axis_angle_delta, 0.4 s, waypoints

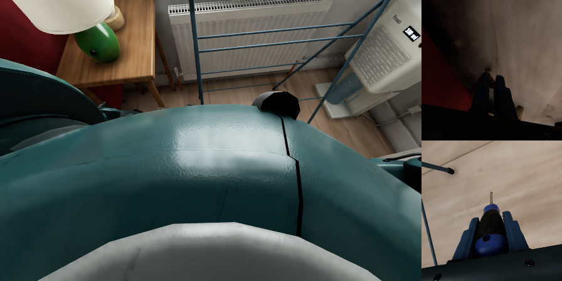R 342 -307 206, 30 -36 -88, -92 -36 -16, 32. L 189 521 149, -63 22 -75, 8 -94 -34, 9. Base. Head 18 69. Camera 82 17 918, 34 11 -93, 31 -95 0

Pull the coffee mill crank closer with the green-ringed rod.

right position: 0.0 0.0 0.0; gripper: 0.0
left position: -0.1 0.0 0.9; rotation: -0.85 -0.41 -0.32 3.7; gripper: 0.0
base: 0.0 0.0 0.0
head: 0.1 0.0
